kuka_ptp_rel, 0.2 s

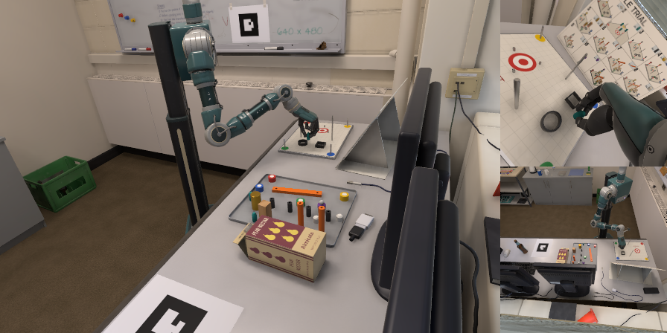R joints 2 22 -13 117 3 -81 33, 478 -194 816, 0 -1 -100, 97 -22 0, 7, tips 15 34 124, 24 56 125, 6 56 125, -9 39 58, -21 39 53. Torso joints 726. Base. Camera 174 -1490 1420, 2 87 -49, 99 -8 -10

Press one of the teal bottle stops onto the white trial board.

PTP_REL {A1 5.83, A2 -1.26, A3 -4.43, A4 -3.76, A5 3.51, A6 1.11, A7 -5.45}
GRIP(0.0)
SET_index({index_x -0.6, index_y -1.2, index_z 0.1})
SET_little({little_x -0.4, little_y 1.1, little_z -0.7})
